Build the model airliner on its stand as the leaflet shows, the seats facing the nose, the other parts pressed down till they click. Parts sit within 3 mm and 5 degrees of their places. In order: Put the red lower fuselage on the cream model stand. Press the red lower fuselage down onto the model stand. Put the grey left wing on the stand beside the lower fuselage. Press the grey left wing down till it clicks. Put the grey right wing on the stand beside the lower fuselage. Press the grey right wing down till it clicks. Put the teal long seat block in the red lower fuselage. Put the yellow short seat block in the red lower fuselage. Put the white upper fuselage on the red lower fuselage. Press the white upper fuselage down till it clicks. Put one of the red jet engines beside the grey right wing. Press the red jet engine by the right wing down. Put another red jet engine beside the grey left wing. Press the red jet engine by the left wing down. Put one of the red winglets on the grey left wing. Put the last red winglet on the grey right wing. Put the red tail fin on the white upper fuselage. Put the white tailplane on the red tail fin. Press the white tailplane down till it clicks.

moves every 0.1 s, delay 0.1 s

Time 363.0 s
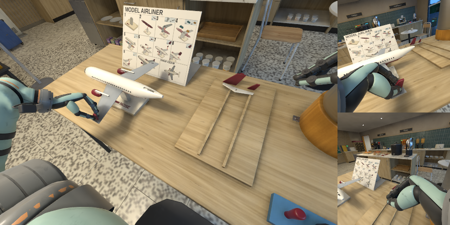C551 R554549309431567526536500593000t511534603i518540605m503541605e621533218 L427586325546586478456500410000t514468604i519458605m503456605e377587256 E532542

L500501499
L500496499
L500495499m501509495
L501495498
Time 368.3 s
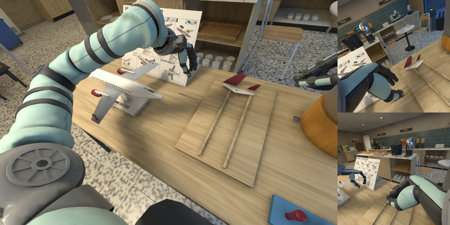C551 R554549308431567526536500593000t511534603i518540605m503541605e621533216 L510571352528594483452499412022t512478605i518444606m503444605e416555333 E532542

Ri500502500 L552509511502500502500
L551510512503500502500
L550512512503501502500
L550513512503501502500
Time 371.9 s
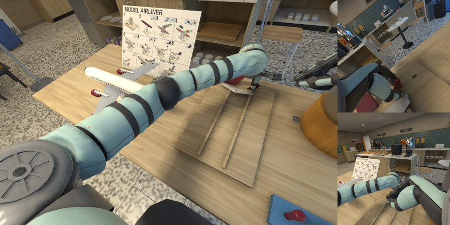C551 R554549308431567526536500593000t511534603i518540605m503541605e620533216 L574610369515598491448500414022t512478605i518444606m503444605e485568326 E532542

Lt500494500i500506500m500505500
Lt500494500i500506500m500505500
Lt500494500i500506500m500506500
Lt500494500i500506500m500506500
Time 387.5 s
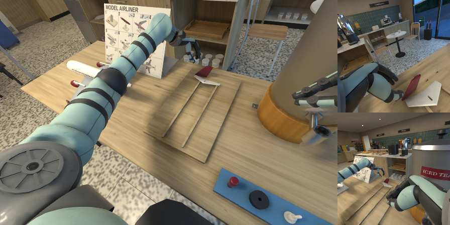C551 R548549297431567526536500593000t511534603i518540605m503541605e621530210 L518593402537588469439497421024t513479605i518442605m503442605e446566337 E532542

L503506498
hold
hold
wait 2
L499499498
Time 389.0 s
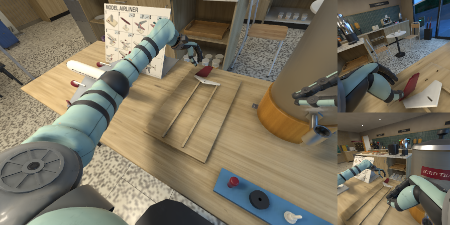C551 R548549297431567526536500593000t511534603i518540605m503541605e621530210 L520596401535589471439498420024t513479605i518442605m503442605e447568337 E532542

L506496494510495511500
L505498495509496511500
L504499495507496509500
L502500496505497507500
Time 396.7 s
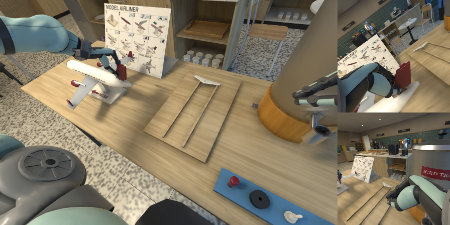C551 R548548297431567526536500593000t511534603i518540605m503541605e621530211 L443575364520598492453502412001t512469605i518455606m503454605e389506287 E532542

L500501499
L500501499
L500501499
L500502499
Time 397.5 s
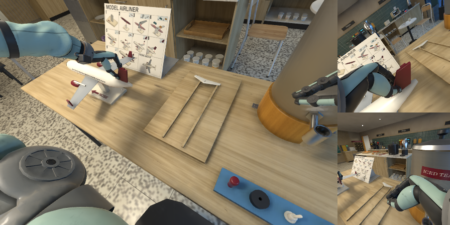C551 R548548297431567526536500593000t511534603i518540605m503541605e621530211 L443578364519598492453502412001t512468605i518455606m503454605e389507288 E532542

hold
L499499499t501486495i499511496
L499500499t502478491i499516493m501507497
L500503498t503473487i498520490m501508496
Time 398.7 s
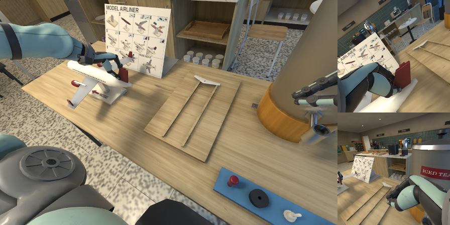C551 R548549298431567526536500593000t511534603i518540605m503541605e621530211 L443578364520598492453502412000t512467604i518456606m504454605e388508290 E532542

L500495498
L500495498
hold
hold
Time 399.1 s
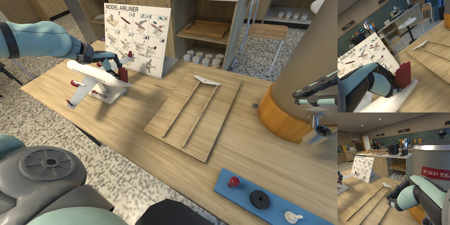C552 R548548297431567526536500593000t511534603i518540605m503541605e621530210 L443578364519598492453502412000t512468604i518455606m504454605e389507288 E532542

Lt503479491i498515493m500506497
Lt501493498i499505498m500502499
Lt500501500i500499500m500499500
Lt500501500m500499500
Lt500501500i500499500m500498500
Lt500502500i500498500m500498500
Lt500505499i500493499m500495499
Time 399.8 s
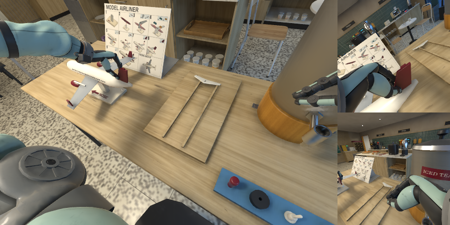C551 R548548297431567526536500593000t511534603i518540605m503541605e621530211 L443577364520598492453502412005t512470605i519453606m503451605e388507288 E532542

Lt500508500i499489499m500491500
Li499491499m500494500
Li499496500
Lm500499500
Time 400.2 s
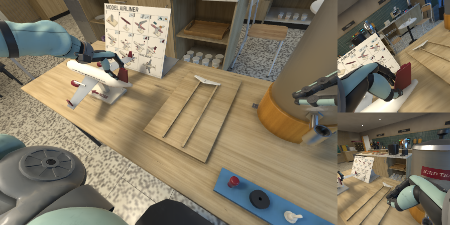C551 R548548297431567526536500593000t511534603i518540605m503541605e621530211 L443577364520598492453502412020t512476605i518444605m503444605e389507288 E532542

Ri501501500
hold
L499497499
L499494499
Ri500502500 L498489499
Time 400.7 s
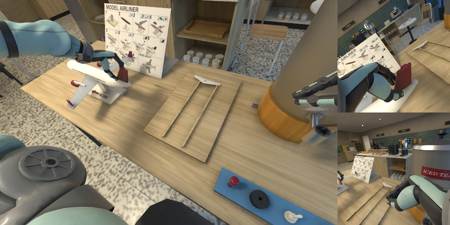C551 R548548297431567526536500593000t511534603i519540605m503541605e621530211 L442577364520598492453502412022t512478605i517443606m503443605e388507288 E532542

Ri500502500 L497483500
Ri500502500 L497477500
L497473500e496502495
L498476499e494506497
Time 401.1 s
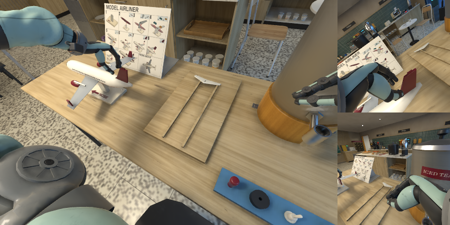C551 R548549297431567526536500593000t511534603i519540605m503541605e621530211 L441568364519598492453502412022t512478605i517443606m503443605e387506285 E532542

L498481500e495506499
L498489500e498504501
Le499502502
hold
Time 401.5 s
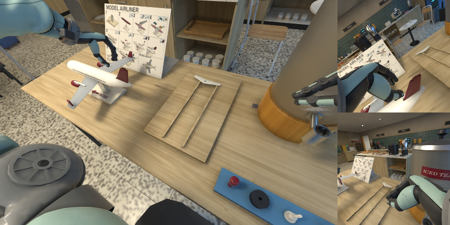C551 R548549298431567526536500593000t511534603i518540605m503541605e621530211 L441563365519598492453502412022t512478605i517443606m503443605e386508284 E532542

L500498498
hold
hold
Lt500501500i500498500m500501500
Lt500508501i499490502m500506497
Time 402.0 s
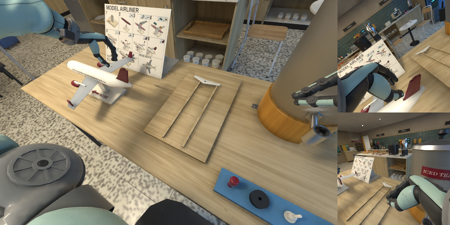C551 R548549298431567526536500593000t511534603i519540605m503541605e621530211 L441563365519598492453502412022t512478605i517443606m503443605e386508284 E532542

Lt500519501i498479501m501518481
Lt500527499i496473498m501519467
Lt501525497i497478496m502511465
Lt501516497m501503477
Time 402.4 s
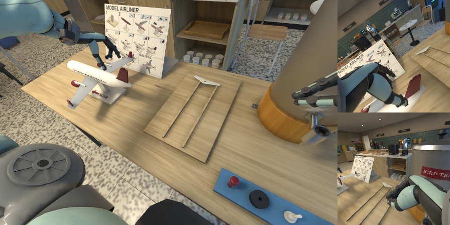C551 R548549298431567526536500593000t511534603i519540605m503541605e621530211 L441563365519598492453502412050t512503605i514416605m505463573e386508284 E532542

Li499495499
Lm500500496
Lm500500498
hold
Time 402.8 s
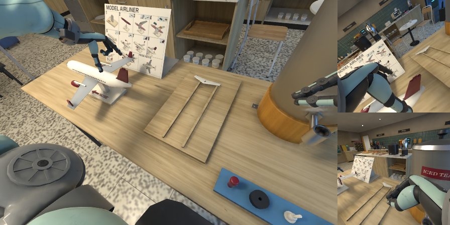C551 R548549298431567526536500593000t511534603i519540605m503541605e621530211 L441563365519598492453502412060t513510603i513411604m505463563e386508284 E532542

Ri500501500
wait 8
L510497495499500501500t500494502i500502501
L521496491499499503500t500490499i500507502
L532498491499499505500t500486493i500511496
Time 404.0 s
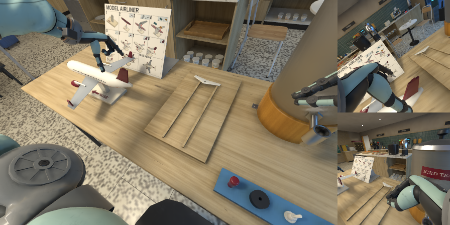C551 R548549298431567526536500593000t511534603i518540605m503541605e622530211 L444563364518598491453501412057t513508604i513412604m505463562e387508285 E532542

L540500493498499505500t500487488i500512492
L544503497498499505500t500492489i500511487
Ri501502500 L545506499498499505500t500493499i500508499m500500499
L539507500498499503500t500500498i500499498m500501500e499577560
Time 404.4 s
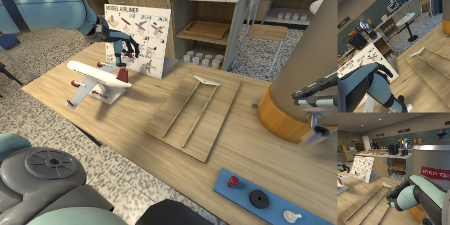C551 R548549298431567526536500593000t511534603i518540605m503541605e621530211 L461564362509599488455493411033t513492593i513429596m505463562e390509295 E532542

L530504504500498501500t500498499i500501499m500501500e507592559
Ri500502500 L528503506501498502500t500487496i501514494m500500499e522566547
Ri500502500 L531505503500499503500t499502499i499499498m500499500
Ri500502500 L540508504499499504500t500499499i500499500
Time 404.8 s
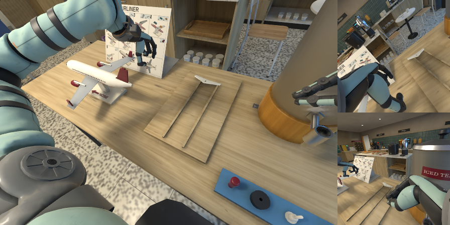C552 R548548297431567526536500593000t511534603i519540605m503541605e621530210 L477567364505599486458490410022t513485592i513437594m505464561e398542321 E532542

L548511507498499505500t500507499i500493498m500500501
L551514510499499506500i500498498
L550516512499499505500
L549518513498499505500
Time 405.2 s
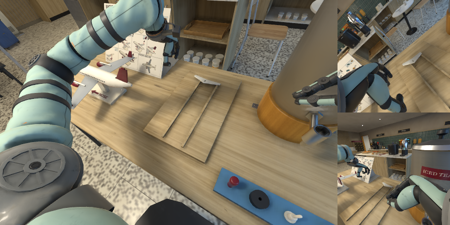C552 R548548297431567526536500593000t511534603i518540605m503541605e621530211 L495573368498599483461484409031t513491591i513431592m505463562e415548333 E532542

L547519514499499505500
L546521515499498505500
L544523516499498505500
L540525517499499504500
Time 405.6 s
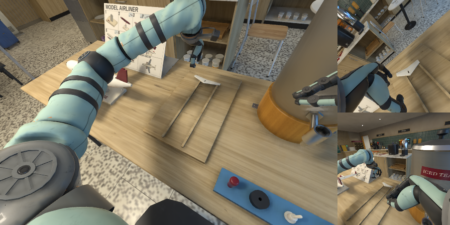C552 R548548297431567526536500593000t511534603i518540605m503541605e621530210 L519584376489597479465476409032t513491591i513430592m505463562e447554339 E532542

L535527518499499504500
Rt501502499 L525527517499498504500
L514525514499498504500
L503520510
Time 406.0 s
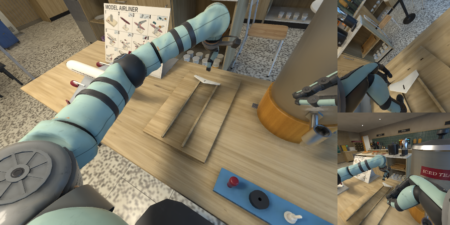C552 R547548297431567526536500593000t511534603i518540605m503541605e620530210 L530594382483595475469471410032t513491591i513430592m505463562e463556337 E532542

L496515507500500501500
L494508504500500501500
hold
L498499499
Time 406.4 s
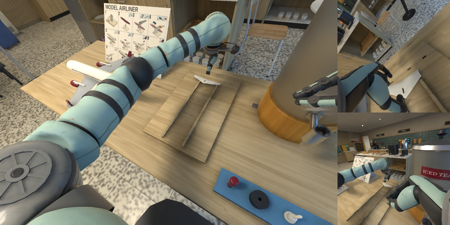C552 R548548297431567526536500593000t511534603i518540605m503541605e621530210 L530600385480595475470470410032t513491591i513430592m505463562e468558336 E532542

hold
L499499499
L498507499500500499500
L497517498500500498500
L496519497
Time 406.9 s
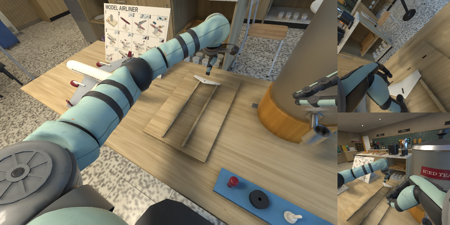C551 R548548297431567526536500593000t511534603i518540605m503541605e621530210 L530602385481595475470470410032t513491591i513430592m505463562e467559336 E532542

L496518496
Rt501503500i500501500 L497514496
L498510497
L498506497
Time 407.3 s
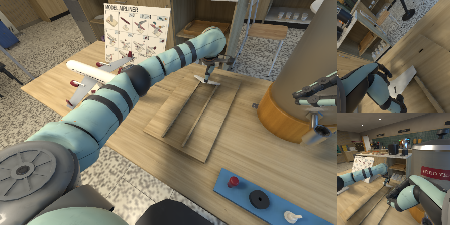C552 R548548297431567526536500593000t511534603i518540605m503541605e621530210 L529610384482595475469471410032t513491591i513430592m505463562e465564335 E532542

L498503498
L498501499
Li500499500
hold
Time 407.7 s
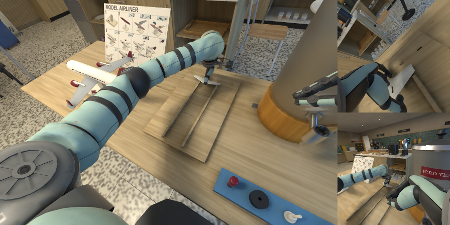C551 R548548297431567526536500593000t511534604i518540605m503541605e621530211 L528612384482595475469471409032t513491591i513431591m505463562e464565336 E532542

hold
Lt500496499i500504500
Lt500495499i500505500
Rt501502499i501502500
Lt501495500i501505501
hold
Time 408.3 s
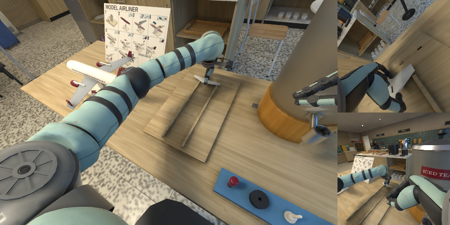C552 R548548297431567526536500593000t511534603i519540605m503541605e621530210 L528613384482595475469471409025t513487590i513435591m505463562e464565335 E532542

Ri500502500 Li500503500
Ri500502500 Lt499501500i500502499
Ri500502500 Lt499499499i500504498m500500498
Lm500500497
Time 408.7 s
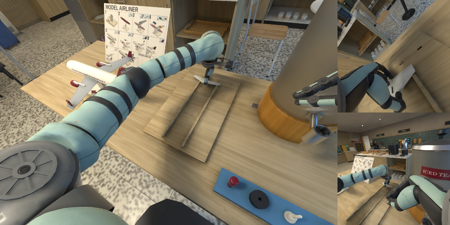C552 R548548297431567526536500593000t511534603i518540605m503541605e621530210 L528613384482595475469471410023t513486591i513437591m505463562e464565335 E532542

Lt500497499
Lm500500497
hold
Li500504500m500500497
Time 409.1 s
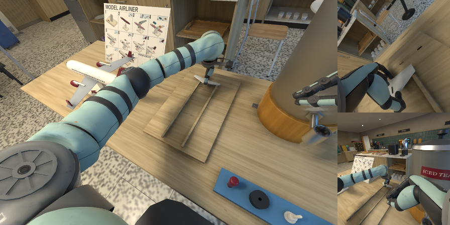C552 R548548297431567526536500593000t511534603i518540605m503541605e621530210 L528613384482595475469471410022t513485590i514437591m505463558e464565335 E532542

hold
L499498499
L499497499m500499498
L499494499
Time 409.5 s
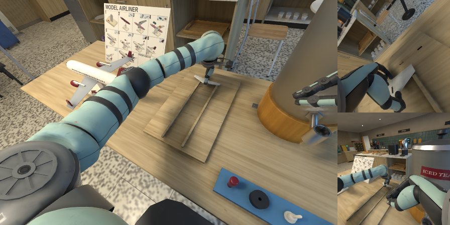C552 R548548297431567526536500593000t511534603i518540605m503541605e621530210 L528613384482595475469470410022t513485590i513437592m505463556e464565335 E532542

L499491499
L499488498
L499484498
L499480499
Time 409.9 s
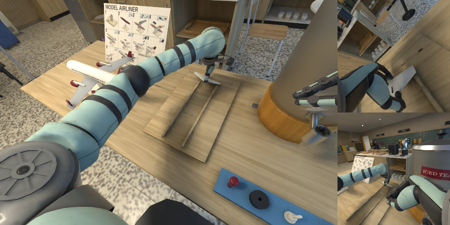C552 R547548297431567526535500593000t511534603i518540605m503541605e621530210 L528609384482595475469471410022t513485590i513437592m505462555e464564336 E532542

L499478499
L499478499
L499481499
L499486499
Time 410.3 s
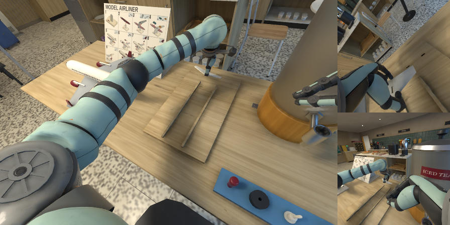C552 R548548297431567526536500593000t511534603i518540605m503541605e621530210 L528599384482595475469471410022t513485590i513437592m505462555e464559337 E532542

L499492499
hold
Ri500501500
hold
L499492498
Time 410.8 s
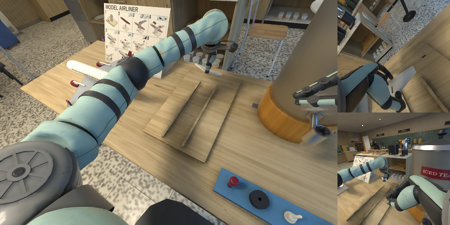C552 R548548297431567526536500593000t511534603i518540605m503541605e621530210 L528598384482595475469471410022t513485590i513437592m505462555e464558337 E532542

L499478498
L499468499
L499465499
L499471498
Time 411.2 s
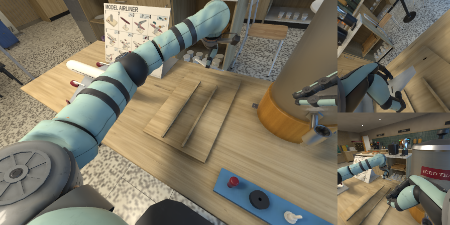C552 R547548297431567526535500593000t511533603i518540605m503541605e621530210 L528588384482595475469471410022t513485590i513437592m505462555e465553337 E532542

L499485498
hold
hold
hold
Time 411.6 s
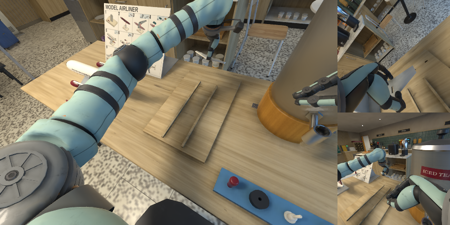C552 R548548297431567526536500593000t511533603i518540605m503541605e621530210 L528583384482595475469471410022t513485590i513437592m505462555e465551337 E532542

Ri501502500
B499503500
B495512500
Ri500502500 B490526500
Ri500502500 B485538500
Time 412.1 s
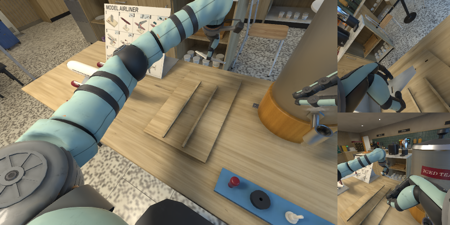C551 R547549297430566526536500593000t511534603i519540605m503541605e619530211 L528583384482595475469470410022t513485590i513437592m505462555e463551337 E532542

Ri500502500 B481547501
B480550501
B481548500
B483542500
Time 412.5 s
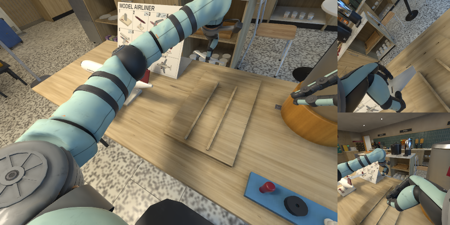C552 R547548297431567526535500594000t511533603i518540605m503541605e619530210 L528583384483595475469471410022t513485590i513437592m505462555e464551337 E532542

B488531501
B494517501
hold
L504498498
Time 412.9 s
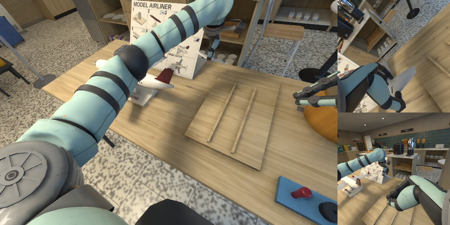C552 R548548297431567526536500593000t511533603i518540605m503541605e623530209 L530583384483595475469470410022t513485590i513437592m505462555e468551337 E532542

Lt500498500i501504498
hold
hold
hold
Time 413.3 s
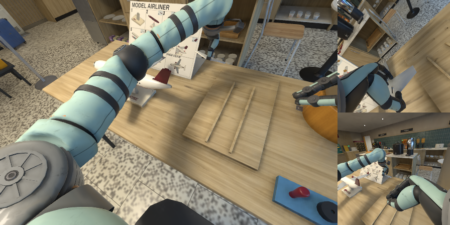C551 R547548297430567526536500593000t511533603i518540605m503541605e620530210 L528583384482595475469471410022t513485591i514438591m505462555e465551337 E532542

hold
hold
hold
hold
